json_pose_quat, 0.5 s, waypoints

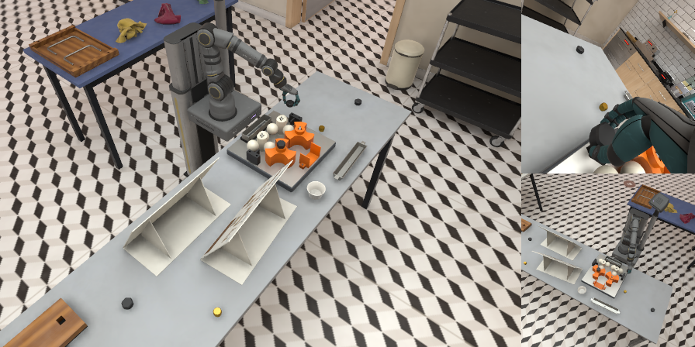R 369 161 130, 0 -1 -100, 92 39 0, 32, tips 13 16 105, 20 60 106, 5 61 105. Base. Camera 1196 -1126 1334, -41 52 -75, 78 62 1
{"arm": {"position": [0.369, 0.161, 0.130], "rotation": [0.003, 0.550, 0.835, -0.003], "gripper": 0.032, "thumb": [0.013, 0.016, 0.105], "index": [0.020, 0.060, 0.106], "middle": [0.005, 0.061, 0.105]}, "base": [0.000, 0.000, 0.000]}

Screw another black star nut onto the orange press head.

{"arm": {"position": [0.422, 0.123, 0.151], "rotation": [0.009, 0.299, 0.954, -0.001], "gripper": 0.017, "thumb": [0.014, 0.030, 0.102], "index": [0.019, 0.053, 0.104], "middle": [0.005, 0.054, 0.103]}}
